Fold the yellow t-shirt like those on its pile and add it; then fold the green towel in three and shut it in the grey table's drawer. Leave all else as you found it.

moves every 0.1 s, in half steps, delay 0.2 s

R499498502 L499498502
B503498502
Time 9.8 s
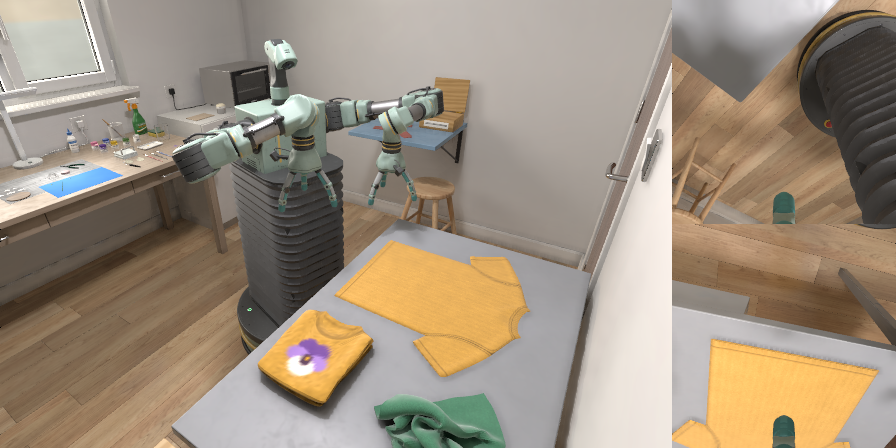C530 R476623499500600500578500563142t500418647i571541647m429541647e413585476 L540644546500600500422500437142t500582647i571459647m429459647e579584605

B509493507
B519485514
B529478520
B539471526
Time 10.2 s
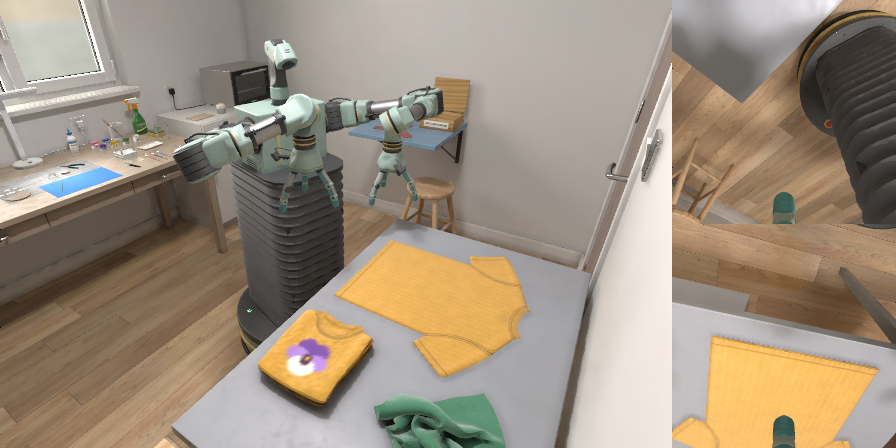C530 R478623498500600500577500564142t500418647i571541647m429541647e414585474 L541644545500600500423500436142t500582647i571459647m429459647e579584604

B546466532
B552462536
B555460538
B556459539
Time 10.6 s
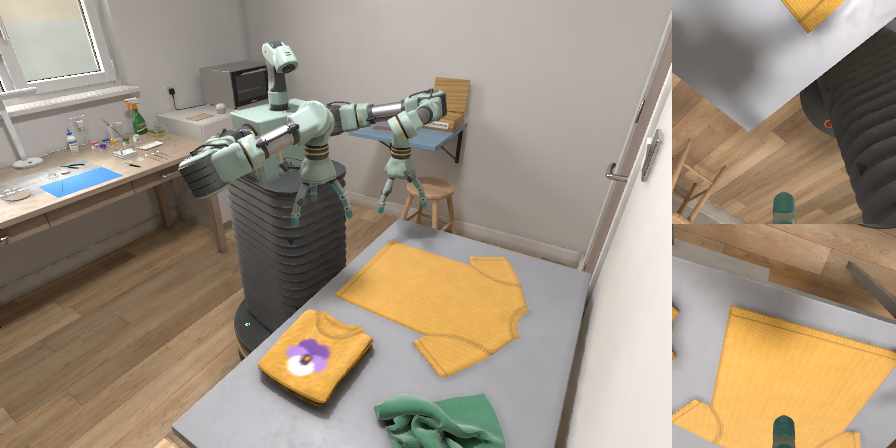C530 R487624479500600500572500570142t500418647i571541647m429541647e424585454 L547644532500600500428500431142t500582647i571459647m429459647e580584595

B556460539
B553462537
B549464534
B542469530
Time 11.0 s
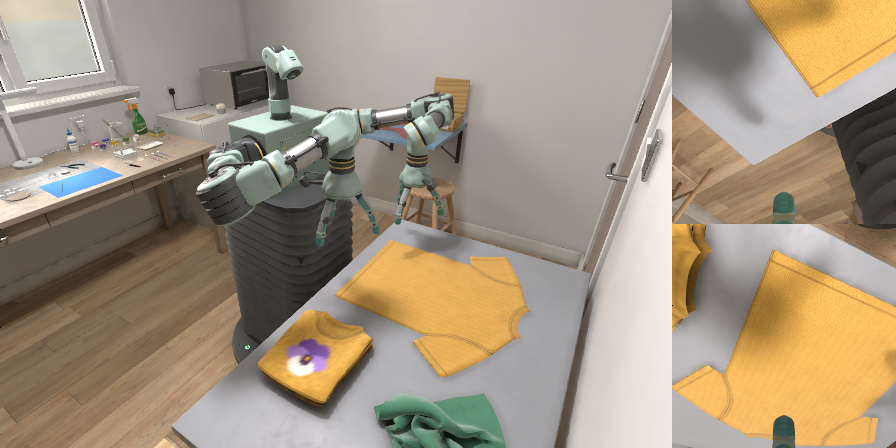C530 R503623457500600500564500577142t500418647i571541647m429541647e443585425 L556644516500600500436500423142t500582647i571459647m429459647e582584582

B534474524
B525481517
B515489510
hold
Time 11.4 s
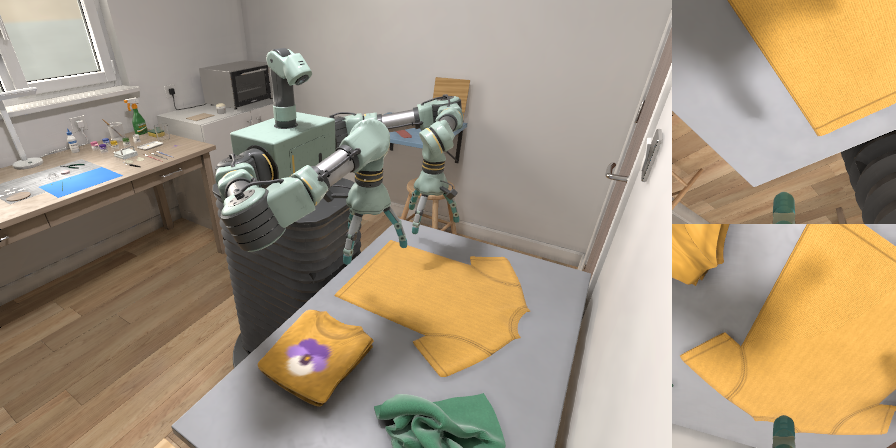C530 R516624441500600500558500582142t500418647i571541647m429541647e460585404 L564644504500600500442500418142t500582647i571459647m429459647e585584573

hold
hold
hold
hold
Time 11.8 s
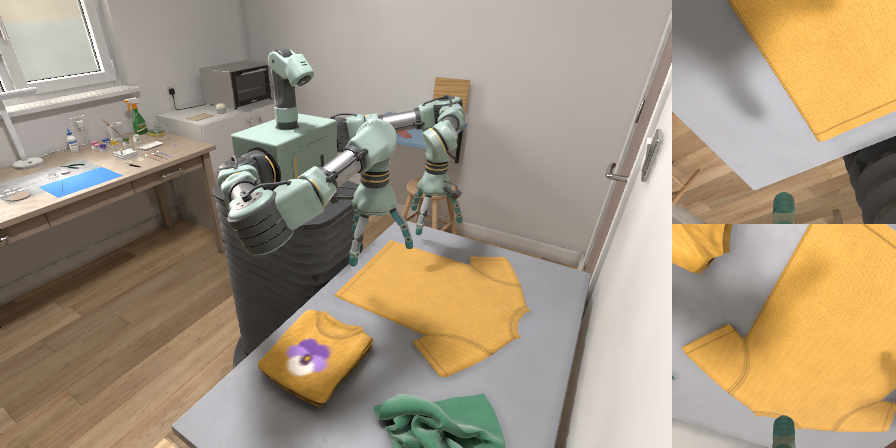C530 R518623440500600500556500583142t500418647i571541647m429541647e464584400 L565644504500600500443500418142t500582647i571459647m429459647e586584571

hold
hold
hold
R521512481t500502500i498499500m502499500 L460500477t500497500i498501500m502501500
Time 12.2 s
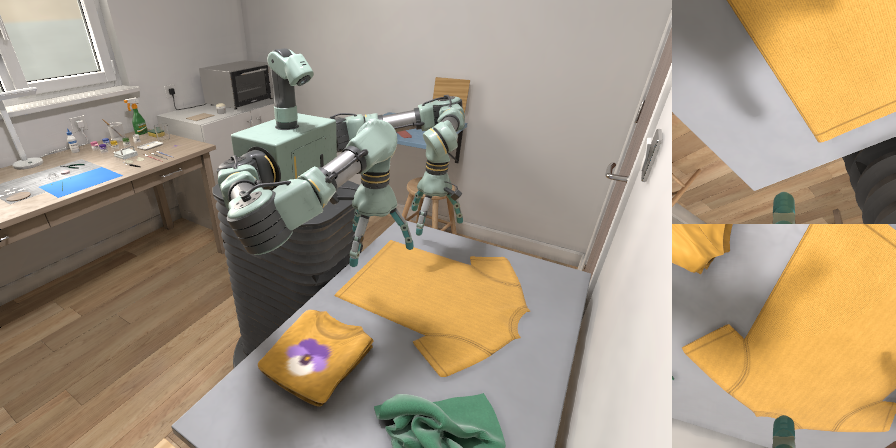C530 R518624440500600500557500582142t500418647i571541647m429541647e464585400 L566644503500600500443500418142t500582647i571459647m429459647e586584570

R545526456t500503501i496498502m504498502 L424504449t500496501i495503502m505503502
R564540436t500513504i484491505m516491505 L395508425t500487504i483510505m517510505
R565542432t500506500i495497500m505497500 L394510421t500494500i495503500m505503500
R564542436t500508499i494497498m505497498 L397510426t500493500i497502500m503502500
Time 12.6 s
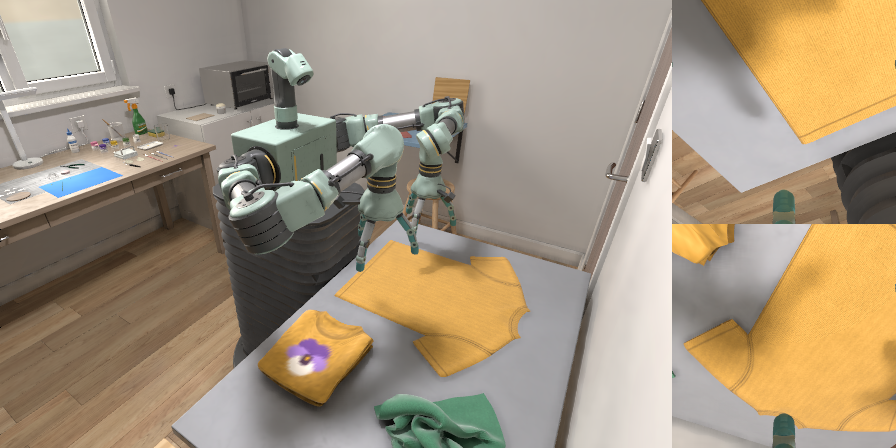C530 R522626436500600500557500582141t500421647i568539648m432539648e464585400 L558645498500600500443500418140t500578647i568461648m432461648e586584565

R560538440t500501499i502501499m498501499 L400510432t500496500i495503501m505503501
R556538445t500510502i487493502m513492502 L405512436t500503499i502499498m498499498
R554538449t500501499i498499499m503499499 L411512439t500496498i496502497m504502497
R551538450t500508498i496498498m504498498 L414514442t500491498i497502497m503502497
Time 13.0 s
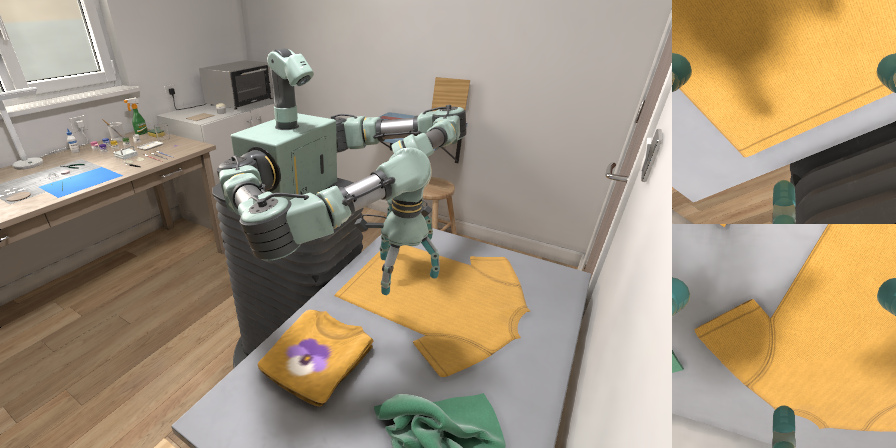C530 R532633425500600501557500583124t500430648i560535648m439535648e468588401 L543647486500600501443501418123t500570648i560465649m440465649e581586545

R549536451t500506498i498499497m502499497 L418514446t500489499i493504499m507504499
R545536456t500508499i494496498m506496498 L425516451t500491500i491505500m509505500
R541536459t500507499i492495499m508495499 L431516453t500493500i493504500m507504500
R537536463t500508500i496498500m504498500 L437516458t500495500i492505500m508505500
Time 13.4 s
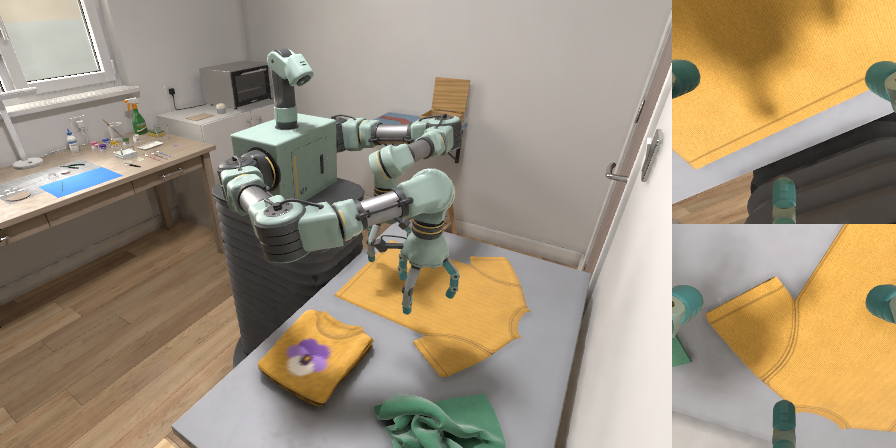C530 R543641415500600501557500582106t500439647i553531647m447531647e473591403 L527650475500600501443500418108t500561647i554469647m446469647e574588528

R534536466t500507500i493496500m505497500 L442516463t500495500i494504500m506504500e459522444
R529536471t500506500i495497500m505497500 L447518467t500494500i496502500m504502500e464526452
R527534472t500506500i493496500m508496500 L451518473t500493500i493504500m507504500
R521534476t500506500m505497500 L458518476t500493500i496502500m504502500
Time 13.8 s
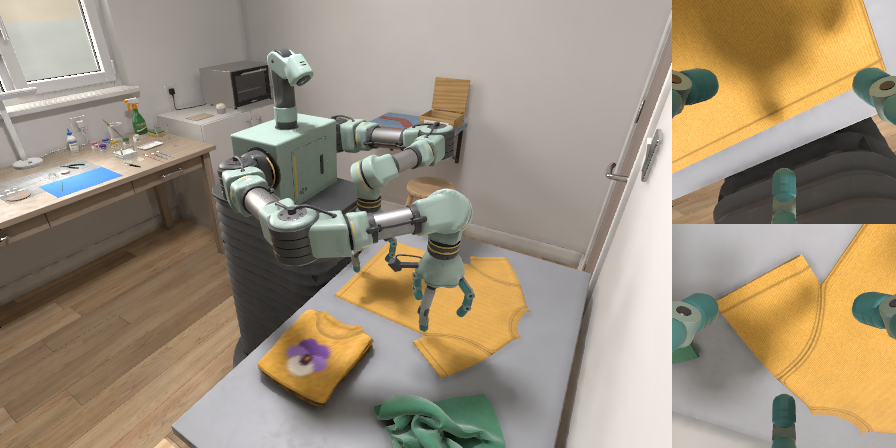C530 R549647408500600500557500583089t500448647i545526646m454527646e478595405 L516653467500600501443500418089t500554647i545474647m455474647e566590517

R517534479t500507500i493496500m507496500 L465518481t500489500i493504500m507504500
R511532483t500502500i497498500m503498500 L471520486t500498500i496502500m504502500
R510532487t500511498i486492497m514492497 L475520492t500491498i486508497m514508497
R504532491t500505500i496497500m504497500 L483522495t500496500i497501500m503501500
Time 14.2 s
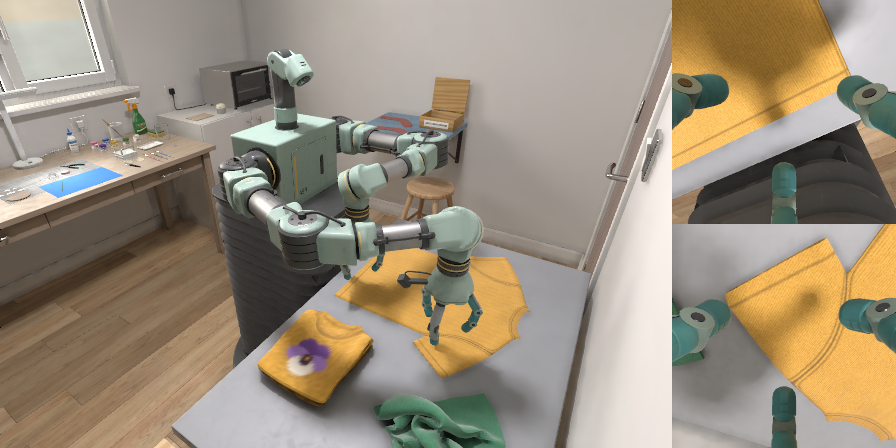C530 R553654404500600500557500582073t500456646i539522646m461523646e482598407 L509656462500600500443500418073t500543647i539478647m461478647e561594510

R503532493t500504501i497498501m503498501 L484522497t500495500i497502500m503502500
R500532494t500507499i492495499m508495499 L487524499t500493499i491505498m509505498
R500532494t500500501i499500500m500500501 L489526500t500500501i500501500m501500500
R500530496t500499500i502501500 L493528501t500501501i502499501m498499501
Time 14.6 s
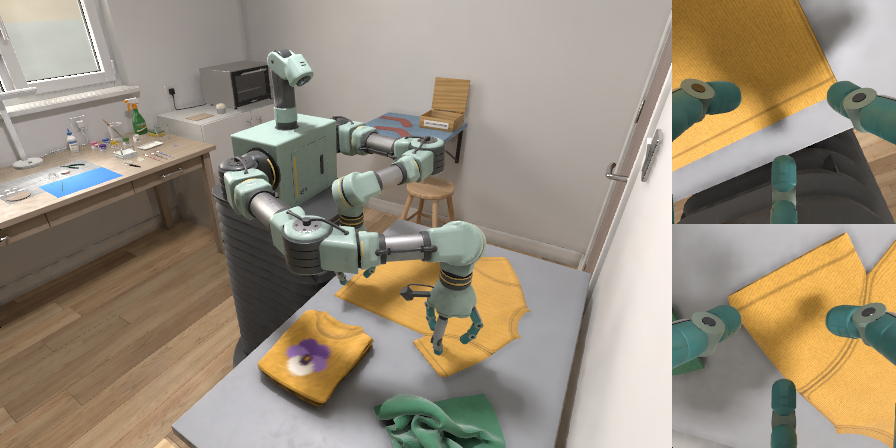C530 R554660402500600500556500583059t500462647i533519646m467519646e483602408 L506661461500600500443500418059t500538646i533481646m467481646e558597507

R499528497 L493526501
R498518499m498501500 L495518502t500501500
hold
hold
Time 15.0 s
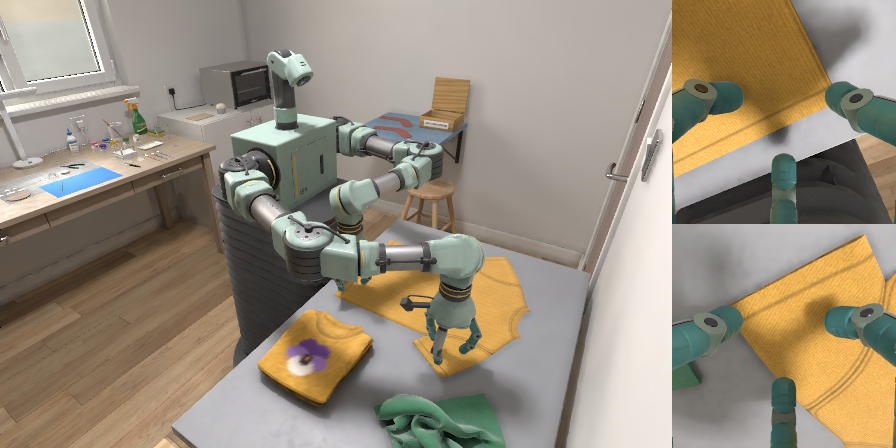C530 R554666400500600500557500582058t500463646i532518646m468518647e484605408 L504666461500600500443500418058t500537647i532482647m468481647e557600506

hold
R498498504
hold
R498496506 L500496504
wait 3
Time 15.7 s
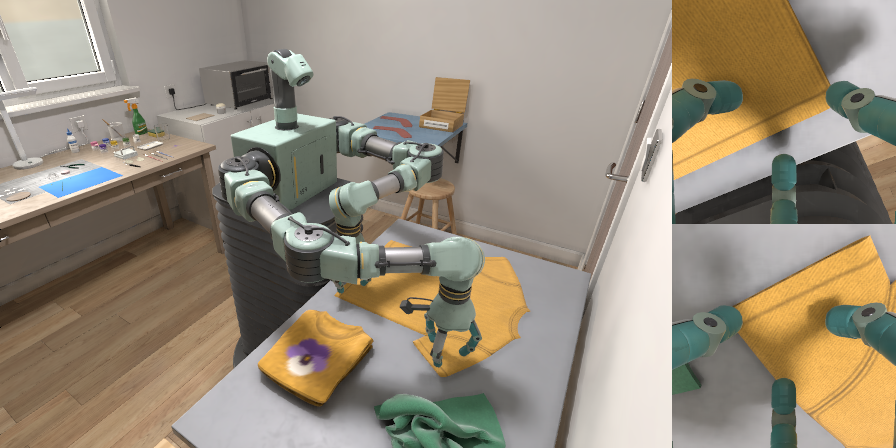C530 R554666400500600500557500582059t500463646i533519646m468519647e484606408 L504666461500600500443500418059t500538647i533481647m468481647e557601506

R498496504
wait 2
R500504506 L504504502
R500510506 L508510501
R501516509 L513514499
R501514507 L513514499
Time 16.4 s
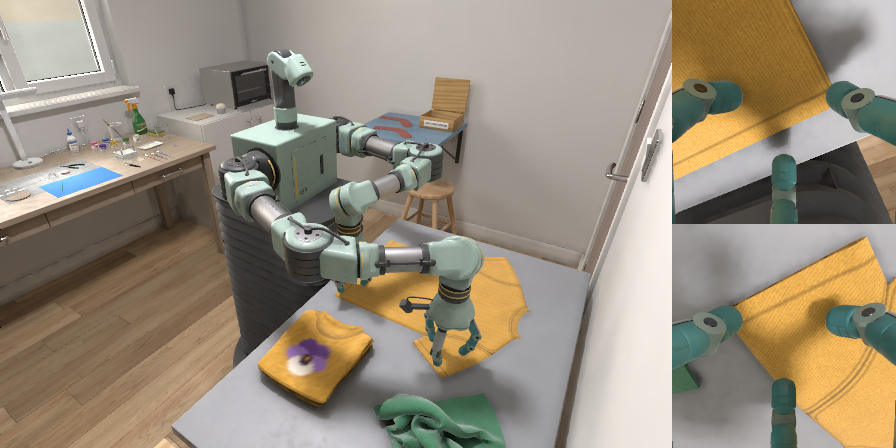C530 R554666401500600500557500582059t500462646i533519646m468519647e483606408 L505666461500600500443500418059t500538647i533481647m468481647e557601506

R501512507 L513514501
R500510504 L510514502
R500510504 L506512500
R500508504 L504508500
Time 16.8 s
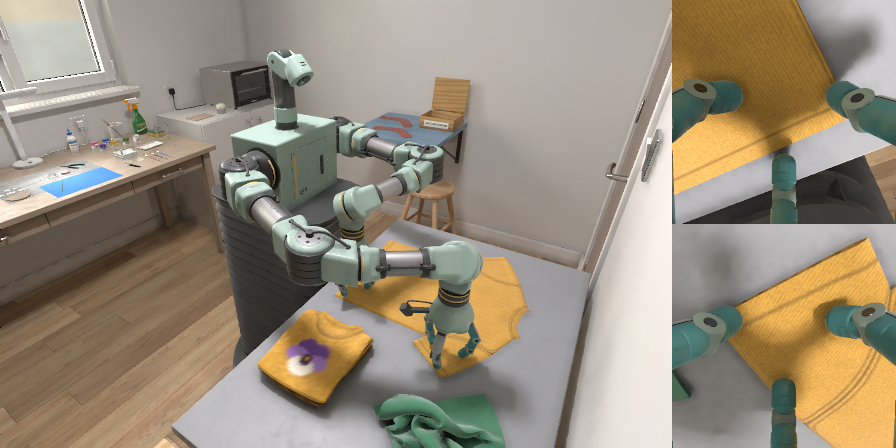C530 R554669401500600500557500582059t500462646i533519646m468519647e484608408 L507669460500600500443500418059t500538647i533481647m468481647e558602507

R500508504 L502506501
R498506504 L501506503
R498504504
R498502504 L499504502
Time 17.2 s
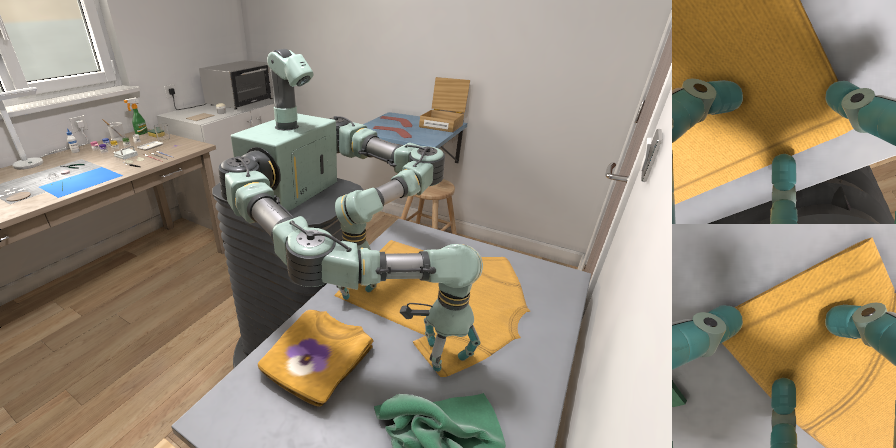C530 R555671402500600500557500582059t500462646i533519646m468519647e484609408 L508671460500600500443500418059t500538647i533481647m468481647e559604507

R498502504 L499502502
L499502502
hold
hold
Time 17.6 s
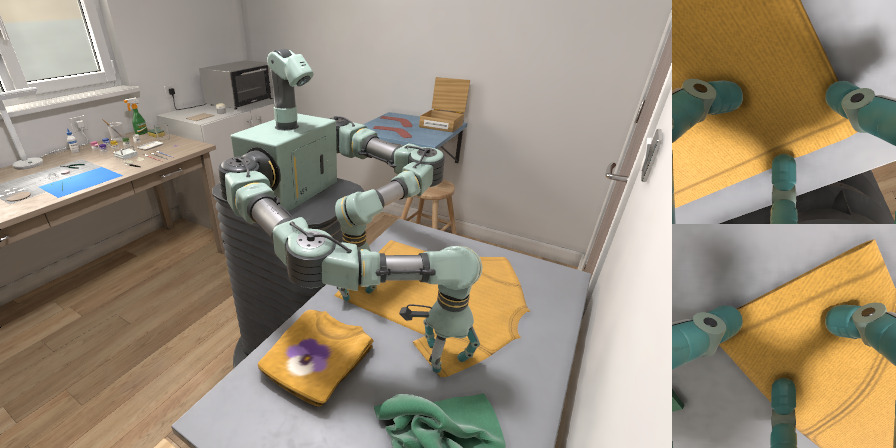C530 R555672402500600500557500582059t500462646i533519646m467518647e484610408 L508672460500600500443500418059t500538647i533481647m467481647e558604507

hold
R500500504t500504500i497498500m503499500 L500500504t500496500i497502500m503502500
R501500507t500508498i490495497m511494497 L501500507t500492498i491505497m509505497
Rt500517495i478488492m523487492 L503500508t500483495i479512492m521512492
R501500507t500525490i469482485m532482484 L503500508t500475490i469518485m531518485
R501498507t500522491i474485486m526485485 L503498508t500477491i473515486m527515486
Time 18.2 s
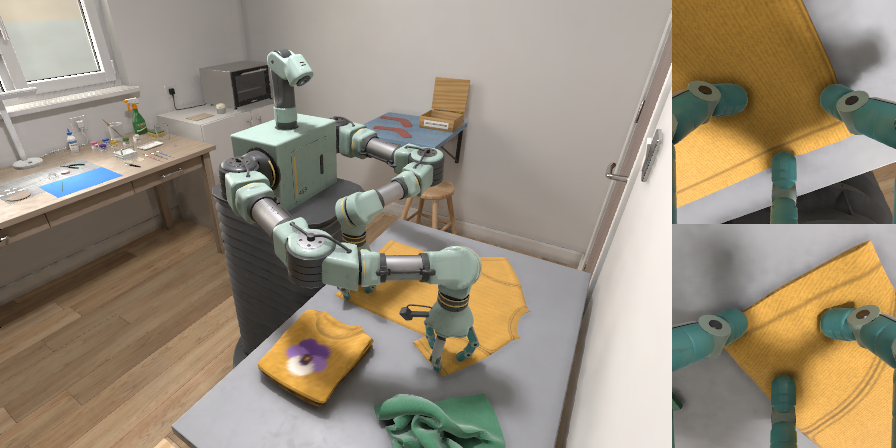C530 R555673402500600500557500582052t500466646i530517646m470517646e484610408 L508673460500600500443500418052t500534646i530483646m470483646e559605507

R503496508t500516494i483490491m517490491 Lt500484494i482510491m518510491
Rt500509498i491495497m509495497 L501498507t500491498i489505496m511505496
R501496507t500509498i490495497m510495497 Lt500511508i510492510m489492510
Rt500513495i487494493m513493494 L502498505t500511506i509493508m490493508
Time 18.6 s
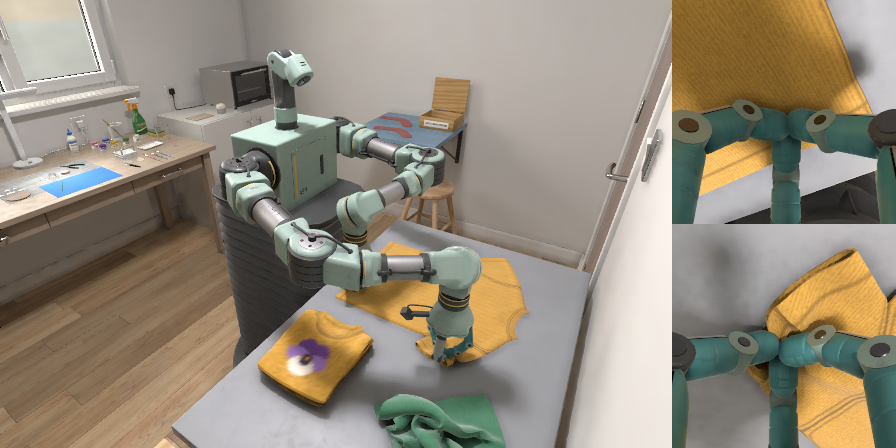C530 R555673403500600500557500582000t500488639i506502636m495503636e484610409 L508673461500600500443500418000t500510638i506499636m494498636e559605508

R501496507t500513495i487495495m513493495 Lt500508505i510493507m490493507
Rt500510498i492498499m508496499 Lt500516505i502498501m498498501
Rt500507499i495500501m505497501 L500498504t500537503i485508493m515508493
R499498502t500505499i497501501m503498501 Lt500503495i463521482m538521482
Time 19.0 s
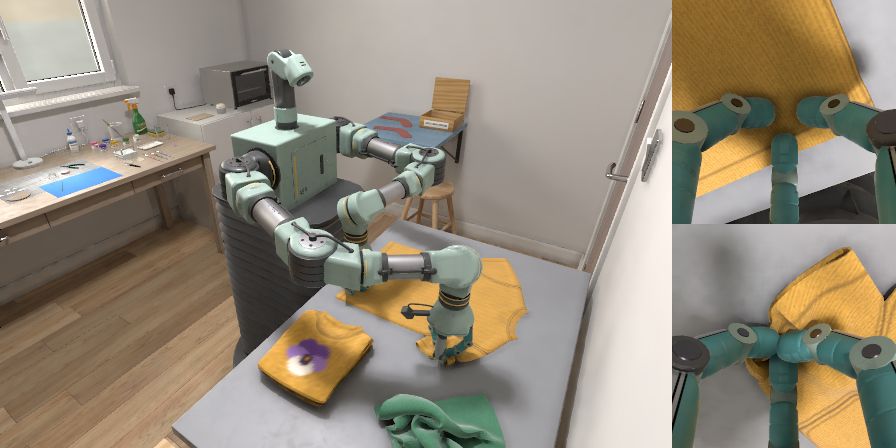C530 R556673403500600500557500583000t500489644i506500640m495503640e485610409 L509673462500600500443500418018t500518646i514492645m485492645e560605508

Ri498501500m502498500 Lt500491492
Rt500501499i499502500m500499500 Lt500477491i467516479m533516479
R498498504t500497501i503504502m496502502 Lt500503503i503489502m497490502
Rt500494502i506505503m493503503 Lt500501506i508483502m491484502
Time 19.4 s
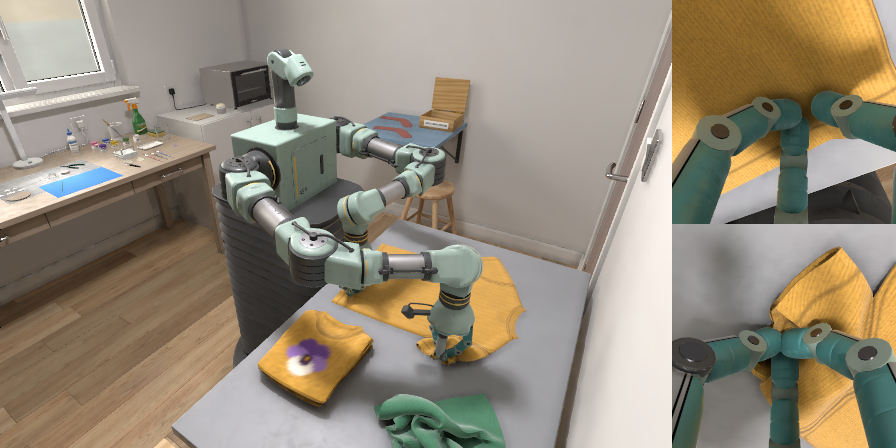C530 R556673403500600500557500582000t500491645i507502643m494504644e485610409 L509673462500600500443500418012t500524642i505508645m496507645e560605509

Rt500496502i504503503m496502502 L500498504t500497505i505486501m495487501
Rt500502500i498499499m503498499 Lt500491501
Rt500508497i490494495m510494495 Lt500489500
Rt500512494i485492491m515491491 Lt500492496i487507493m513507493
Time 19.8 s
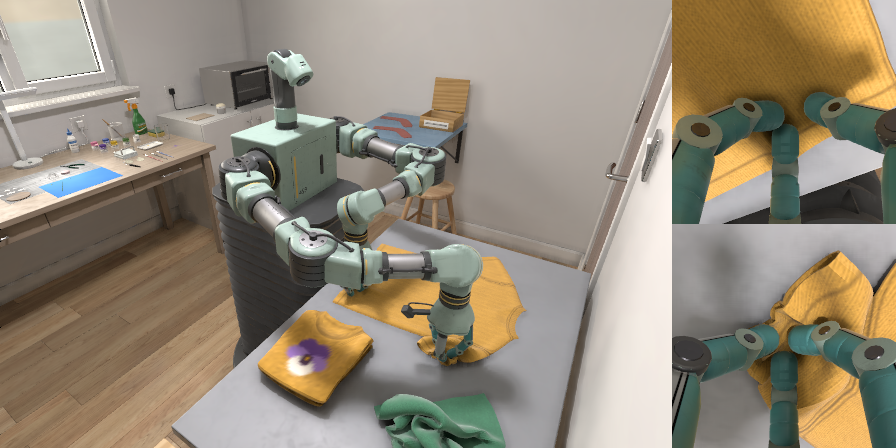C530 R556673404500600500557500582008t500488646i510506646m490506645e485610409 L509673462500600500443500418012t500521647i509495646m491495646e560605509

Rt500509496i489494494m511493493 Lt500485491i476514484m524514484
R500498504t500507497i494497497m509494495 Lt500486491i476514483m524514483
Rt500508496i493497496m511493493 Lt500488493i476511483m524511483
Rt500516491i484491488m520487485 Lt500485491i473512479m527511479
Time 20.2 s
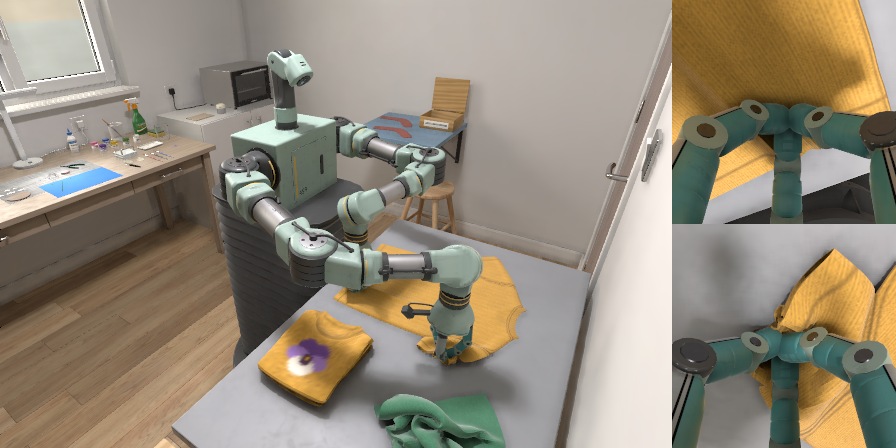C530 R556673403500600500557500582000t500491645i503501642m494505644e485610409 L509673462500600500443500418000t500511643i506500644m495500644e560605509

Rt500521486i478488481m526484478 Lt500484490i472512477m528512477
Rt500521486 Li472512477
hold
hold
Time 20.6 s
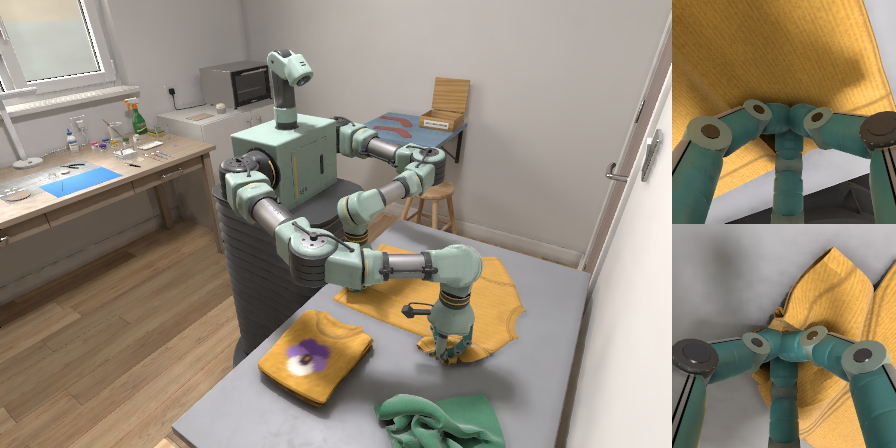C530 R556673404500600500557500582000t500492645i504501642m494502644e485610409 L509673462500600500443500418000t500511643i505501644m495501644e560605509

R500486506 L500490504
R502472510 L502484505
R504460510 L502478505
R506456511 L502478505
R506458511 L502476505
R506458511 L502476505t500503504i498497503m503497503
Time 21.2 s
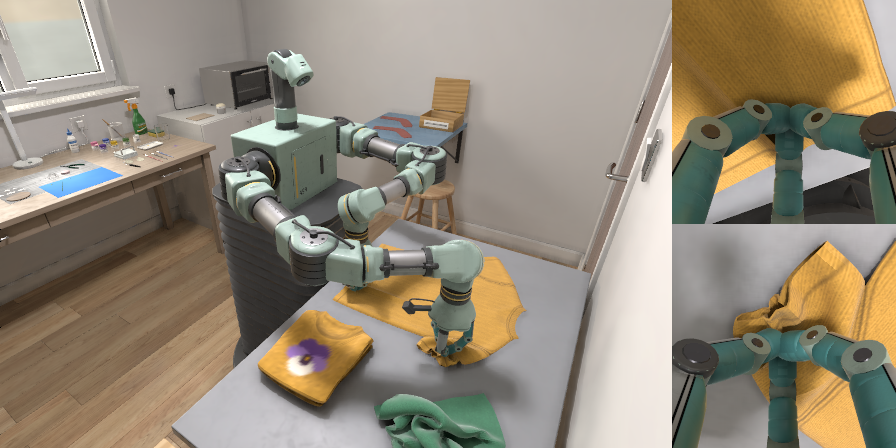C530 R556671404500600500557500582000t500492645i504500642m495502644e486608409 L509672462500600500443500418000t500511643i505501644m495501644e560604509

R505460513t500501502i502503505m500501503 L501476507i499497503m502497503
R504460512 L500478506t500501502m502497501
R502470510t500503501i501502504m502499502 Lt500496500i497499499
Rt500504498i497499499m505497497 Lt500495500
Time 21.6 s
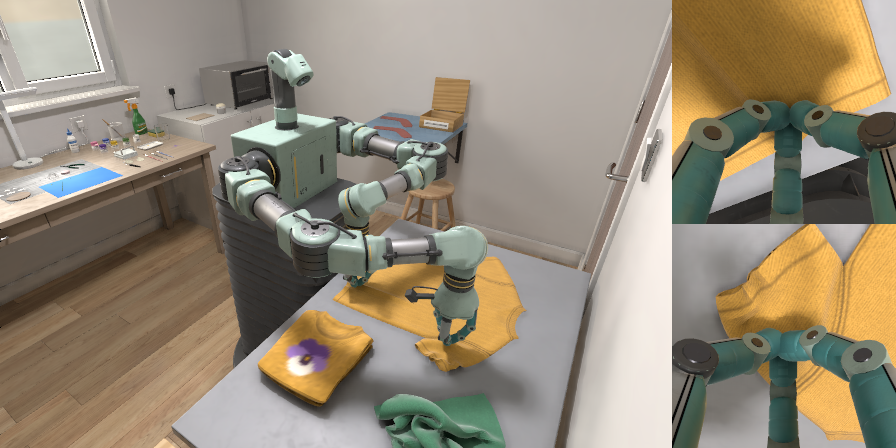C530 R558663406500600500557500582000t500491646i504501643m494503645e487604410 L510668463500600500443500418001t500513646i507499648m494499648e561601510

Rt500514492i484491489m518490488
Rt500523485i473485478m528484477 Lt500495500
Rt500526482i470483473m531482472 Lt500494500
Rt500525483i471483474m530483473 L499496502t500497498i493503496m507503496
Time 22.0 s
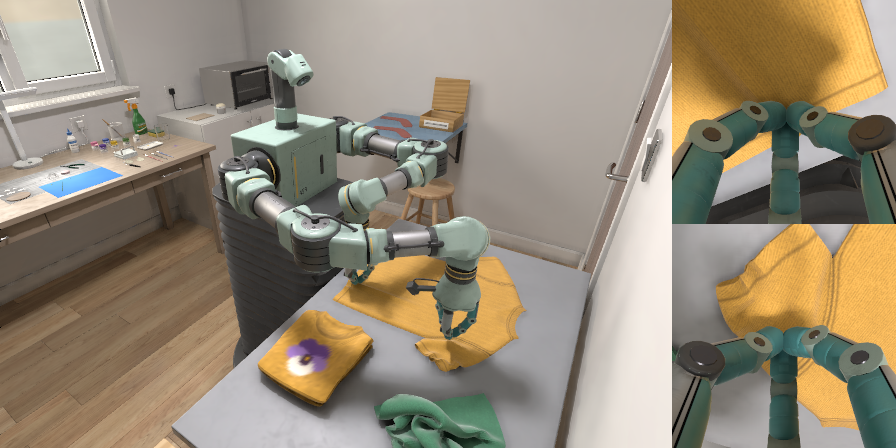C530 R558660407500600500557500582000t500492647i506503646m494503647e487602410 L510666463500600500443500418000t500510647i507497648m493497648e561600510

R501502503t500517489i479488483m522487482 L495498491t500500498i496502497m504502497
R501508503t500505496i492496494m508495493 L491498479i499501498m501501498
R500512500t500488500i510506500m490506500 L488500471t500508500i508495499m492495499
R500514500t500495501i505503501m496503501 L489500469t500502500i503498499m497498499e480510481
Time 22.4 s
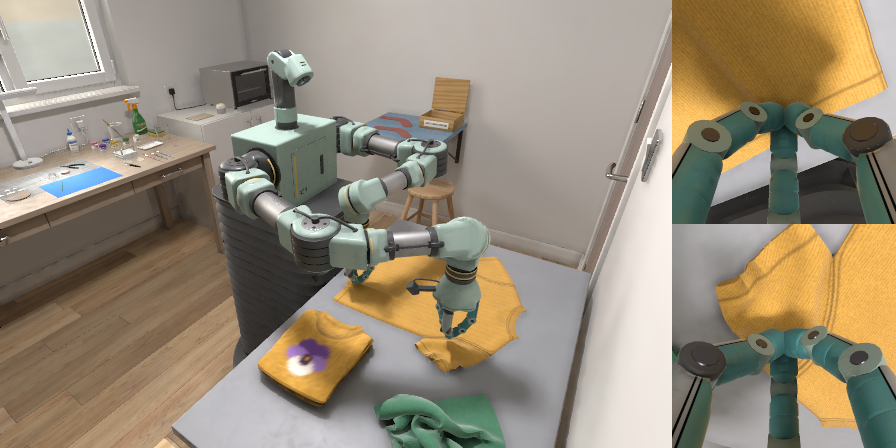C530 R558660407500600500557500582000t500494646i505503646m495503646e487602410 L510666463500600500443500418000t500509647i506496648m494497648e561600510

R500512500t500489501i511507501m490506501 L489500474t500509500i510494500m490494500
R500514500t500495501i505503501m494503501 L490502476t500503500i504498500m496498500
R500514500t500488500i511507501m489506500 L491502481t500511500i510494500m490494500
R500514500t500497500i503502501m496502500 L492504484t500504500i503498500m497498500
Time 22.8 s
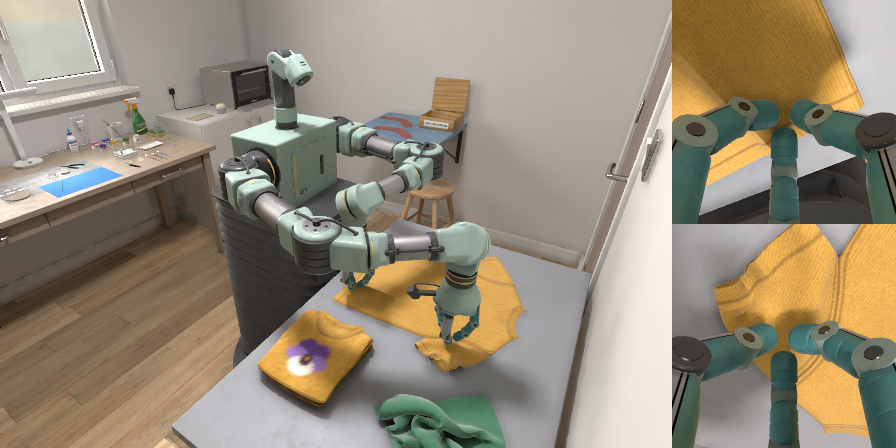C530 R558663406500600500557500582012t500485647i512507646m489507647e488604410 L508666457500600500443500418011t500514646i511493646m488494646e557601506

R499514502t500491500i509505500m491505500 L494504489t500510500i509495500m491494500
R499514502t500486500i513508500m487508500 L497506492t500515500i514492500m486492500
R498516504t500479500i519511500m481511500 L499506497t500522500i520488500m480489500
R498516504t500484500m485509500 L499508502
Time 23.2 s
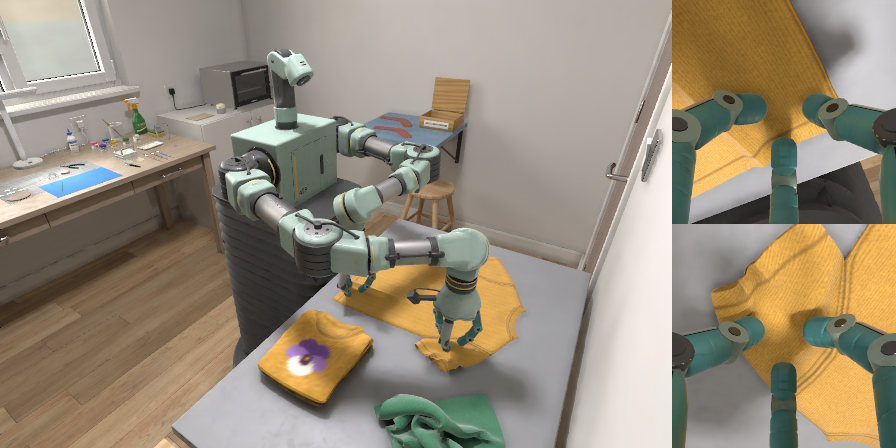C530 R559665406500600500557500583030t500476647i520511647m480511647e488605411 L506667454500600500443500418028t500523646i519489646m481489646e555601504

R498518504 L499512502i509495500
R499518502 L498514504
R499516502 L499514502
R499514502 L499514502
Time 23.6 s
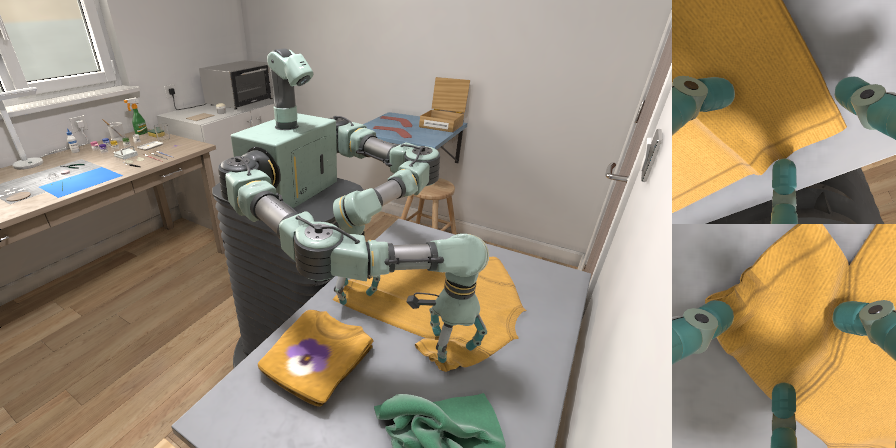C530 R559669406500600500557500583071t500456647i537522647m462522647e488607411 L506669453500600500443500418071t500544647i538478647m462479647e554602504

R498512504 L501512503
R498510504 L501510503
R498508504 L501508503
R498506504 L498506504
